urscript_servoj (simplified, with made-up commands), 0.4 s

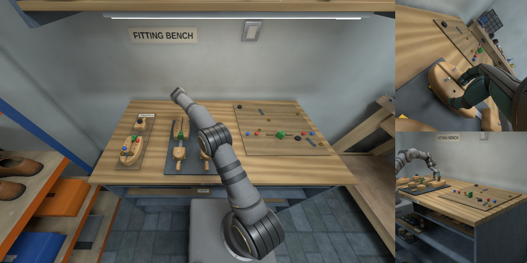R joints -27 56 -2 47 -31 96 118, 555 137 67, -3 -1 -100, -1 -100 1, 42, tips 13 11 104, 18 66 105, 3 66 105. Torso joints 474. Base. Head 0 49. Camera 18 159 623, 65 0 -76, 0 -100 0
servoj([-0.4756, 0.9837, -0.0263, 0.8180, -0.5474, 1.6767, 2.0675])
rq_move(121)
set_thumb([0.013, 0.011, 0.104])
set_index([0.018, 0.066, 0.105])
set_middle([0.003, 0.066, 0.105])
set_torso([0.474])
set_base([0.000, 0.000, 0.0000])
set_head([0.0010, 0.8621])

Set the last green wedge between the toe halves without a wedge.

rq_move(94)
set_thumb([0.013, 0.007, 0.104])
set_index([0.017, 0.071, 0.105])
set_middle([0.003, 0.071, 0.105])
